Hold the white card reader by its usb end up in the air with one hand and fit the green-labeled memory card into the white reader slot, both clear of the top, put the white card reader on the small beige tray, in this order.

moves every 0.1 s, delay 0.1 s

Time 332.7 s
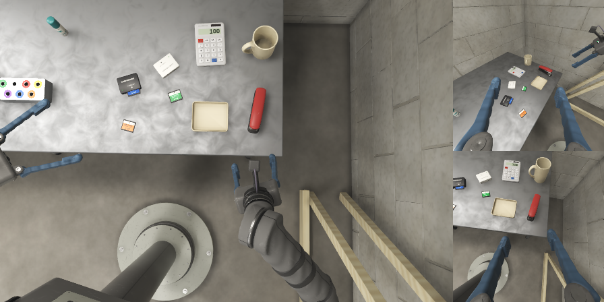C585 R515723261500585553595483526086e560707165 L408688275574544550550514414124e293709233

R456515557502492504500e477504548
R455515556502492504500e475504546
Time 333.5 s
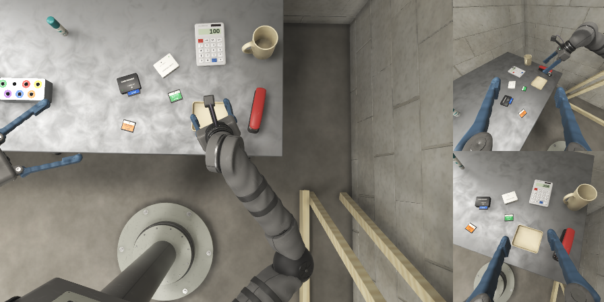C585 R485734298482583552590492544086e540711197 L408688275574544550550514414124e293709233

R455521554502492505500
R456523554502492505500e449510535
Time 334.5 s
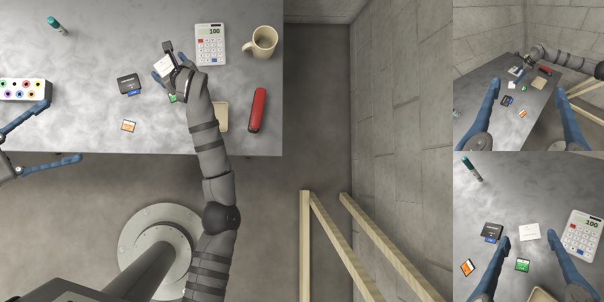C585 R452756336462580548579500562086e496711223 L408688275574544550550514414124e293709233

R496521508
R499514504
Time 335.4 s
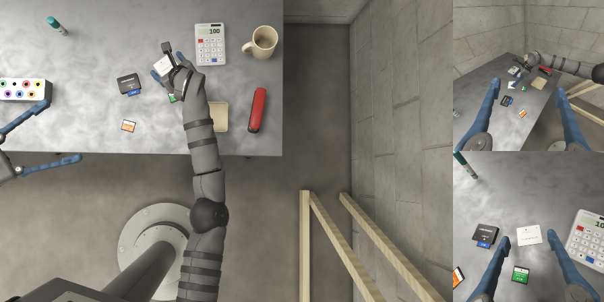C585 R450763339462579549579500561086e488712225 L408688275575544550550514414124e293709233

R501516499500500501500
R500519500
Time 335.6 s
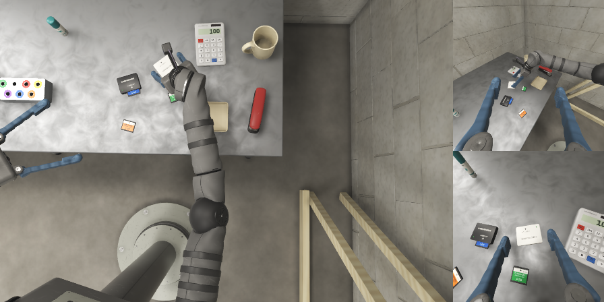C585 R450765339462579549579500561086e488712225 L408688275575544550550514414124e293709233

R501520500
R500519500
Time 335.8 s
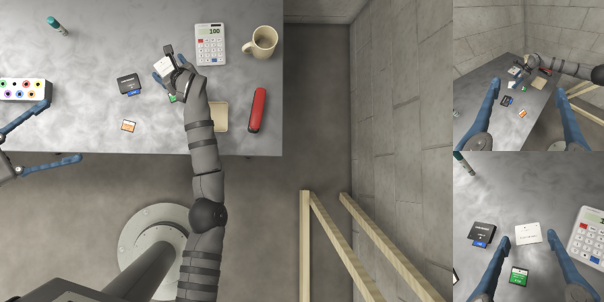C585 R450768339462579549579500561086e487713224 L408688275575544550550514414124e293709233

R500516500
R500512500
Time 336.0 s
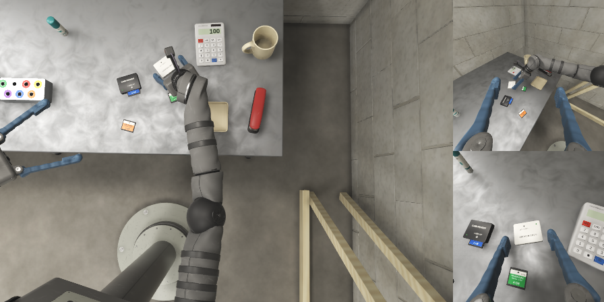C585 R450771339462578549579500561086e486714224 L408688275575544550550514414124e293709233

R500509500
hold
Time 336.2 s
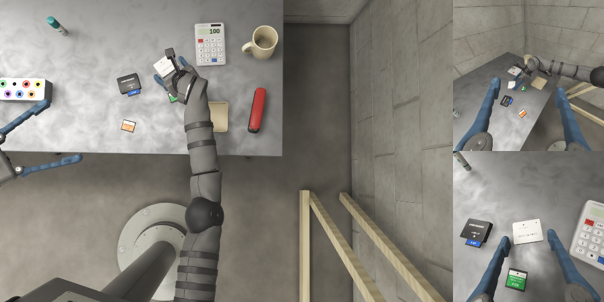C585 R450773339462579549579500561086e485714224 L408688275575544550550514414124e293709233

R500503500
hold
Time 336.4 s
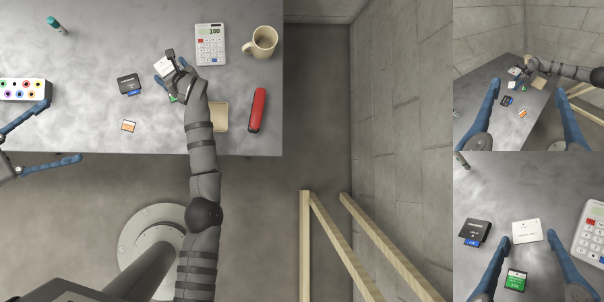C585 R450774339462578549579500561086e484714224 L408687275575544550550514414124e293709233

hold
R500500500500500500460
R500500500500500500460
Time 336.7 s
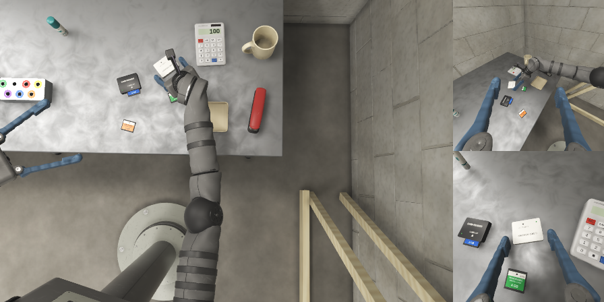C585 R450774339462578549579500561086e484714224 L408688275575544550550514414124e293709233

R500500500500500500460
hold
hold
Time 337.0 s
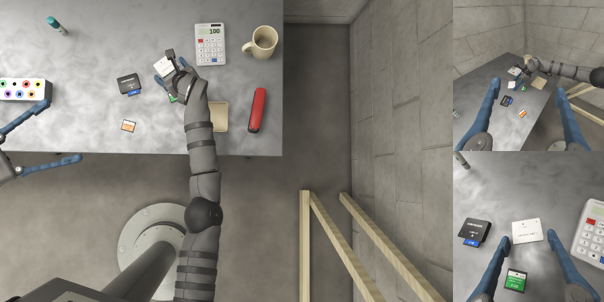C585 R450774339462578549579500561082e484714224 L408688275575544550550514414124e293709233

R500500500500500500460
R500500500499500500490
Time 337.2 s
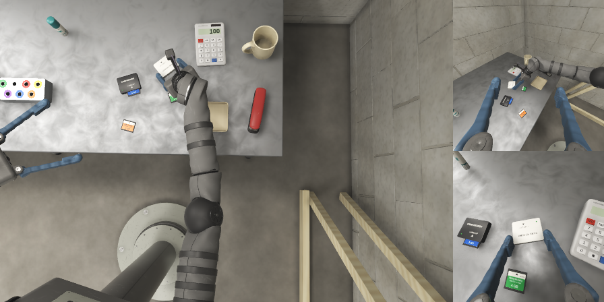C585 R450774339462578549579500561068e484715224 L408688275575544550550514414124e293709233

R500500500499500500490
R500500500500500500490
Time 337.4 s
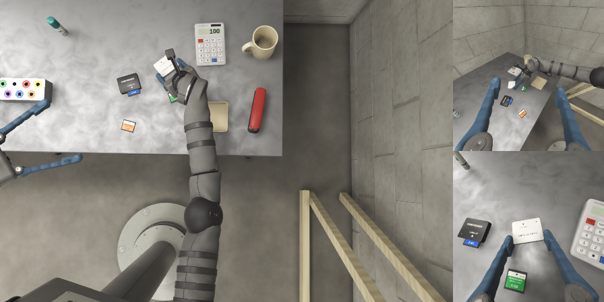C585 R450774339462579549579500561068e484714224 L408688275575544550550514414124e293709233

hold
hold
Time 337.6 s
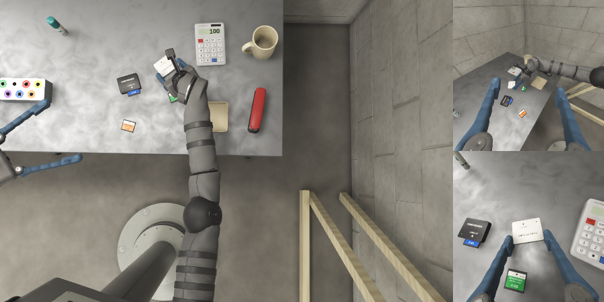C585 R450774339462579549579500561068e484714225 L408688275575544550550514414124e293709233

hold
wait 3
R501494499500499500500 L505505504501503503500
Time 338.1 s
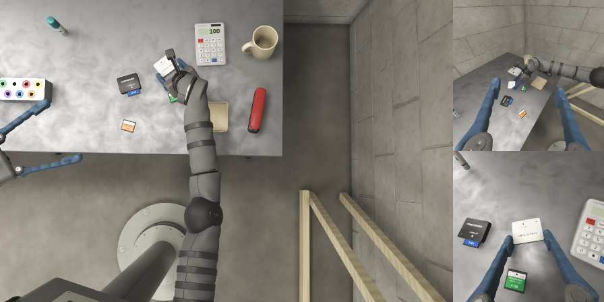C585 R450774339462578549579500561068e484714224 L408688275575544550550514414124e293709233

R502487498501498499500 L511511508502507507500
R506479495502497498500 L519519514503512512500
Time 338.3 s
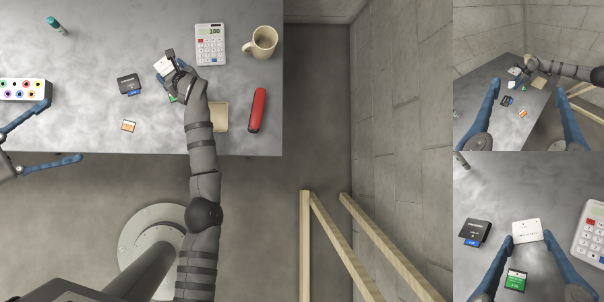C585 R450773339462578549579500562068e485714224 L408688276575545549548515414124e293709233

R509474491502496498500 L524525518504516516500
R514472485502495498500 L529531522505519519500
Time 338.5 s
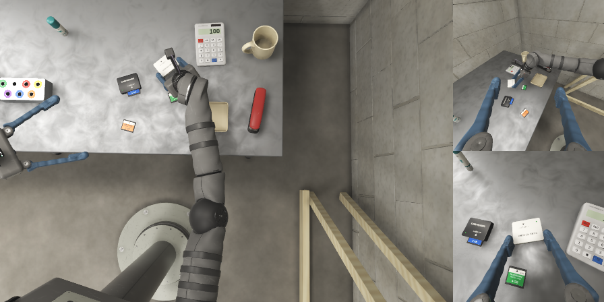C585 R451771338462578549578499562068e488715224 L411691277575548546543518412124e296709236

R518472480503494498500e541511485 L532535524506521521500
R522475475503494498500 L533538525506523522500
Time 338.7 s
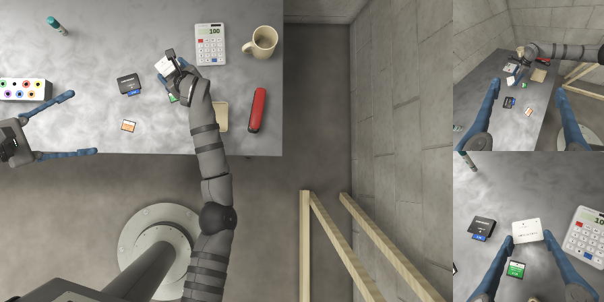C585 R454765336462578549576496565068e493716222 L416697282574556538527526408124e300708241

R525477473503494498500 L533539526506523523500
R527480472503494497500 L532539526506523523500
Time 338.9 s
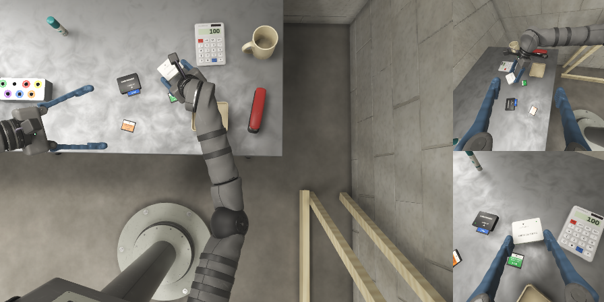C585 R457761332462578550574494567068e501718219 L422703286571564530511532406124e307707246

R528482471503493497500 L532539526506523523500
R528485470503493497500 L532540525507523523500
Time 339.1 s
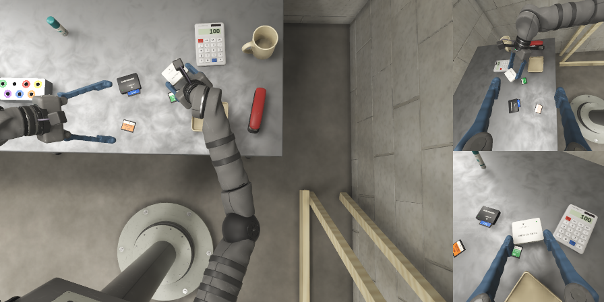C585 R462757327462577550572491569068e508720216 L427710290565572523494535407124e314705251

R528486470502494497500 L531541525507523523500
R528487470502494498500 L530542525507523524500
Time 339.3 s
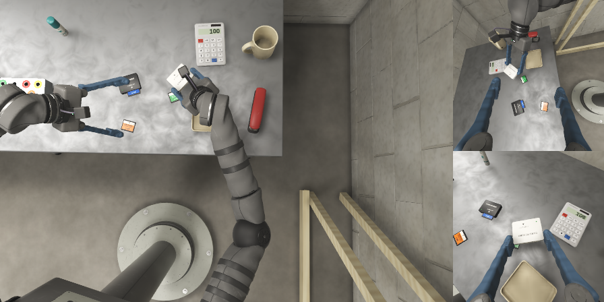C585 R465755323461577550569489571068e515720212 L431715294560578518481536409124e322701256

R528488469503494498500 L529542525507523524460
R529490469503493497500e532504473 L528543524507523524460
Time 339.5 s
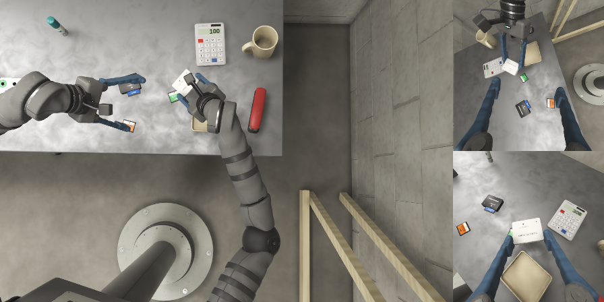C585 R471752317461577550566486574068e521721208 L438724299549586513460535415124e331698260

R529491469503494497500 L527543524507523523460
R529491469503494497500 L525544523507523523500
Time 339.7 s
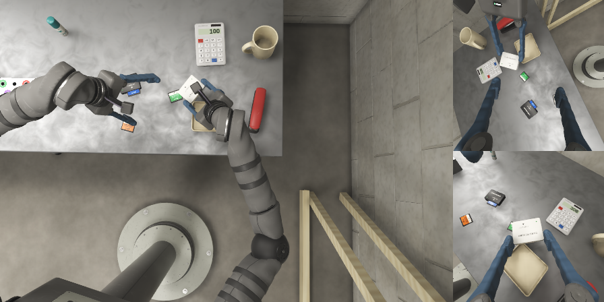C585 R475751313460577550564484575068e527721204 L441729302541591510448533421124e341694264

R529492469503494497500 L524546523507523523460
R530492469503494497500 L523547521507524523460
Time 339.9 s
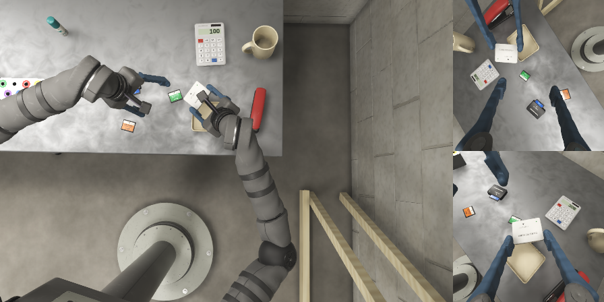C585 R481749307460577551561481577068e532722199 L447738307527596509431526433086e352691265

R529493469502493497500 L521548520507523523473e572498494
R527494471502494497500 L517546516507522521500
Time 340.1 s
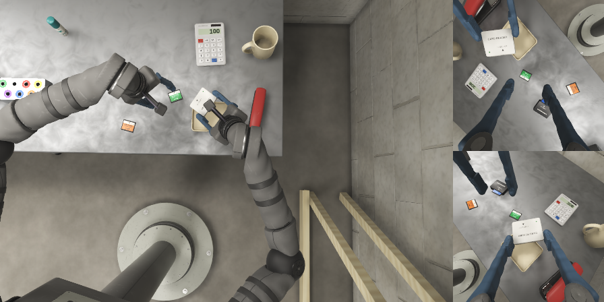C585 R486748302460576551558478579068e537722194 L450746310515598509419518444055e364688266

R524495474502495498500 L514543513506519519500
R520496479 L510538509505515514500
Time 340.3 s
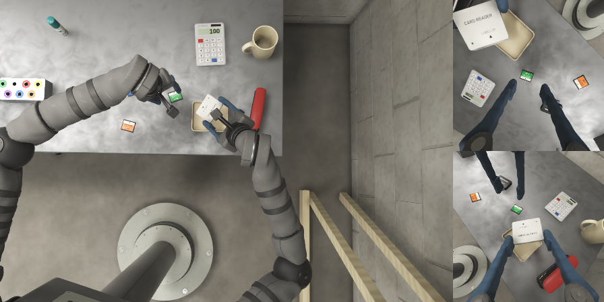C585 R489747298460576550555476580068e542721189 L453752313507599510413511452054e376689264

R517497483501498499500 L507533506504510510500
R512498487 L504526504
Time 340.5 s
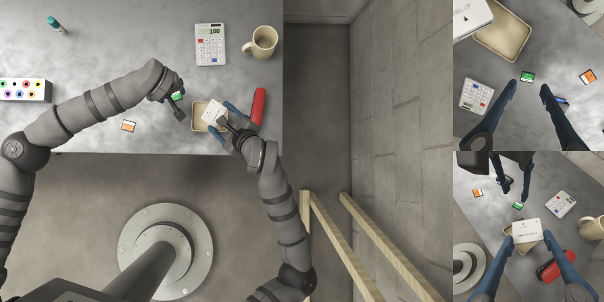C585 R494746294459576551553475581068e545721185 L455760315498599513407503463054e384690262

R508499491 L502520502
R506499494 L501513501501501501500
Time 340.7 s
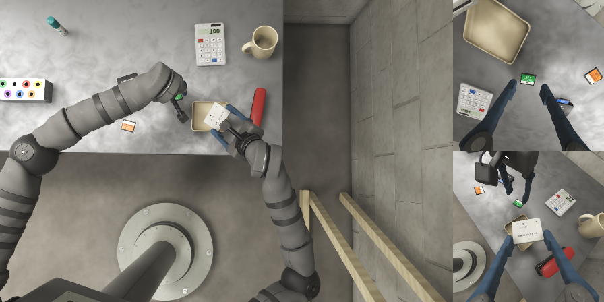C585 R495746292459576550552474581068e547720183 L455763315495599514406500465054e388692261

L501508500
hold
